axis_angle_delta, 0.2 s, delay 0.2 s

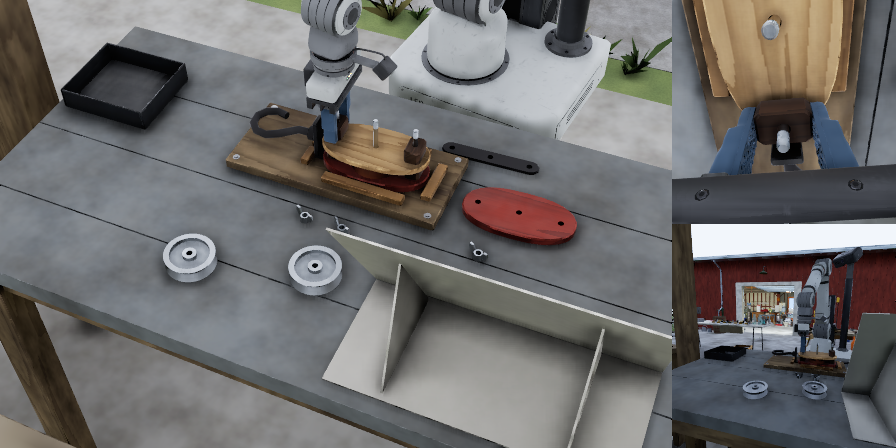R 453 -35 911, 0 0 -100, 99 17 0, 39. Base. Camera 1413 615 1932, -56 -39 -73, -53 84 -4

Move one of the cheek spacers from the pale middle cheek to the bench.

position: 0.4 -0.1 5.5; rotation: 0.07 -0.93 -0.37 0.1; gripper: 2.7
base: 0.0 0.0 0.0
